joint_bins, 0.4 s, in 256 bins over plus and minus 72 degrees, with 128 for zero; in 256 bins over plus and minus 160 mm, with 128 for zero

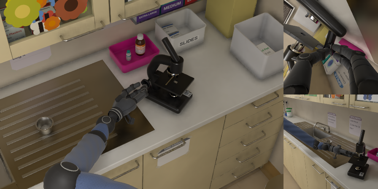R joints 110 -7 128 109 -36 11 137, 549 -875 87, -31 -95 -9, 79 -21 -58, 7, tips 0 -14 176, 15 14 176, -15 19 178. Torso joints 491. Camera 205 456 1602, 17 -64 -75, -97 -26 1

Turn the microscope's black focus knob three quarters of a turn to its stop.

130 120 131 131 127 134 129 87 128 108 128 128 147 129 128 145 128 128
